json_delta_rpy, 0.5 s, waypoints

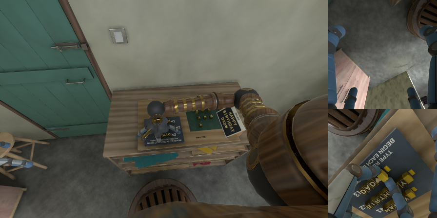R 453 -84 54, 0 -1 -100, 98 -17 0, 21, tips 0 -19 180, 129 0 170, 0 21 180, -130 0 169. L 365 555 300, 0 0 -100, 0 -100 0, 195, tips 0 110 179, 110 0 179, 0 -110 179, -110 0 179. Base. Head -16 55. Camera 104 -18 847, 55 -16 -82, -28 -96 0

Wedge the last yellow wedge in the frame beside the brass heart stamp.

{"right": {"position": {"x": 1.9, "y": -0.6, "z": 20.0}, "grip": 0.04, "thumb": {"thumb_x": 0.0, "thumb_y": 5.1, "thumb_z": -1.1}, "index": {"index_x": 17.4, "index_y": 0.0, "index_z": -12.4}, "middle": {"middle_x": 0.0, "middle_y": -5.5, "middle_z": -1.5}, "ring": {"ring_x": -16.0, "ring_y": 0.0, "ring_z": -11.9}}, "left": {"position": {"x": 0.0, "y": -0.2, "z": 0.0}, "rotation": {"roll": 0.2, "pitch": 0.0, "yaw": 0.0}}, "base": {"forward": 0.0, "left": 0.2, "turn_left": 0.0}, "head": {"pan": 0.1, "tilt": 0.0}}
